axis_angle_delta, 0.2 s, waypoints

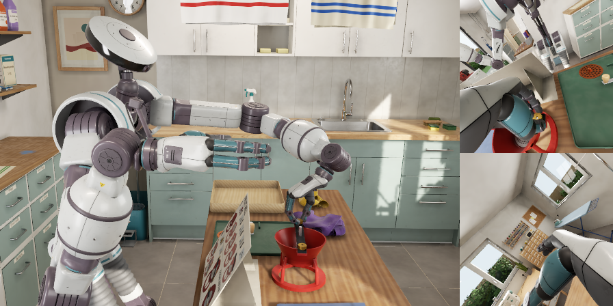R 549 -599 1393, 79 61 -6, 61 -79 3, 119, tips 21 -14 152, 30 130 154, 6 130 155. L 693 27 979, -1 -1 -100, 90 44 -1, 14, tips 27 -40 153, 34 -75 155, 8 -73 154. Base. Camera 640 -1474 1612, -13 96 -26, 99 13 1

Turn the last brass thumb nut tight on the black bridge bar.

right position: 0.0 0.0 0.0
left position: -0.1 0.0 0.0; rotation: 0.00 0.00 -1.00 2.5; gripper: 0.0; thumb: -0.7 -3.0 -1.1; index: -0.3 1.7 -0.6; middle: 0.0 1.1 -0.5
base: 0.0 0.0 0.0
